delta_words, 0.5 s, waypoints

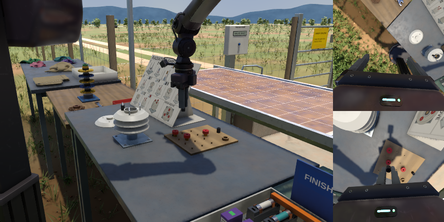R 61 292 954, 0 100 0, 50 0 86, 14. L -526 -4 1223, 0 100 0, 94 0 -34, 110. Base. Camera 440, 0 32 95, 100 0 0

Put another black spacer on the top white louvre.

R left 163 up 42 near 20 tipaway 0 close 13 L right 0 tipaway 0
